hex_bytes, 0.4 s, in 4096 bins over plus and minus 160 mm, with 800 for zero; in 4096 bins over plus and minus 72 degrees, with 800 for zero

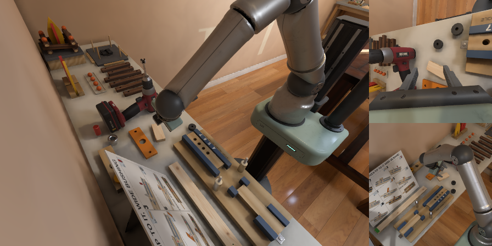R -34 483 490, -10 81 58, 63 51 -59, 60. Base. Camera 588, 6 71 70, 100 -8 0

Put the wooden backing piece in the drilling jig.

78C8108A686381463B750800800800
